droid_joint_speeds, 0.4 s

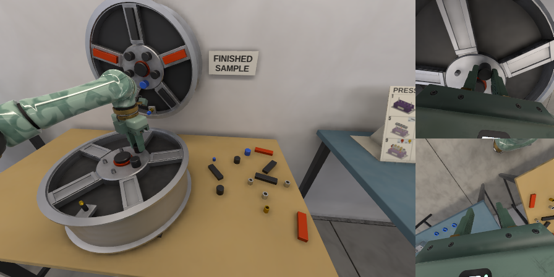R joints 115 84 -76 116 163 -147 94, 391 -421 282, 1 0 -100, 0 100 0, 50. L joints 105 67 -85 91 132 -120 -122, 519 427 189, 0 1 -100, -13 -99 -1, 29. Torso joints 235. Base. Head 21 34. Camera 194 32 527, 77 30 -56, 37 -93 0

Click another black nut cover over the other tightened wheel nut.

[0.00, -0.01, 0.00, 0.00, 0.00, 0.00, 0.00, 0.55, -0.07, 0.00, 0.01, 0.00, -0.07, 0.08, -0.05, 1.00, 0.000, 0.000, 0.000, 0.000, 0.00, 0.00]
